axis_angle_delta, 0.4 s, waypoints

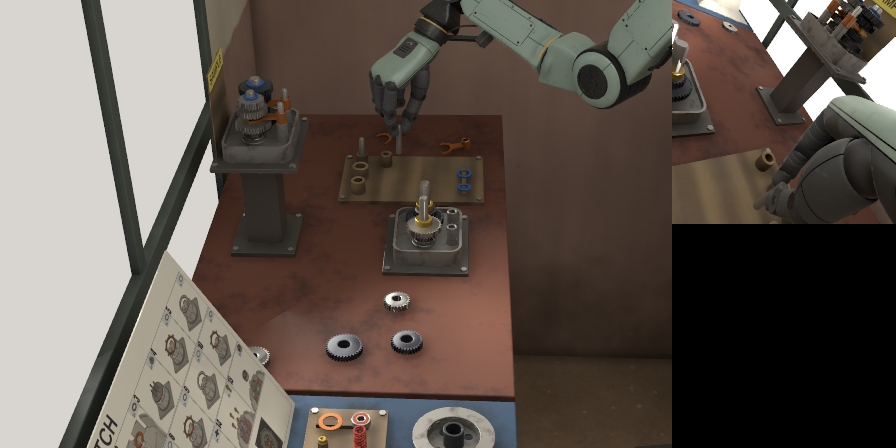R 651 -78 110, 6 9 -99, 50 86 11, 0, tips 20 44 149, 22 68 150, 8 53 77, -14 51 67. Base. Camera -75 1550 1079, 39 -74 -55, -90 -44 -5

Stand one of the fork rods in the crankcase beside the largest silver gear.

position: -8.3 5.5 0.9; rotation: 0.61 0.72 0.33 0.4; gripper: 0.0; thumb: 0.2 1.0 -0.3; index: 0.2 -0.9 -0.3; middle: 0.0 0.0 0.0; ring: 0.0 0.1 -0.1
base: 0.0 0.0 0.0
